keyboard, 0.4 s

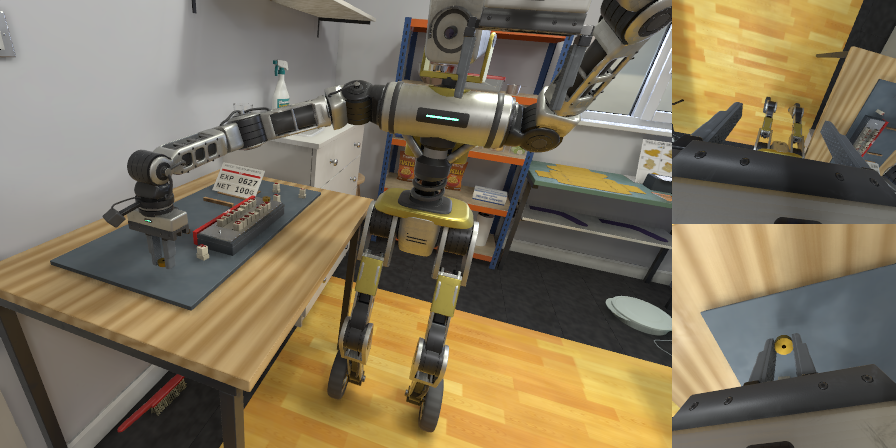R -335 437 653, 0 100 0, -95 0 31, 23. L 230 28 495, 0 100 0, -95 0 31, 110. Base. Camera 491, 4 43 90, 100 -9 0

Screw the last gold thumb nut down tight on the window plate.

R> d26 r57 w48 q20 x5
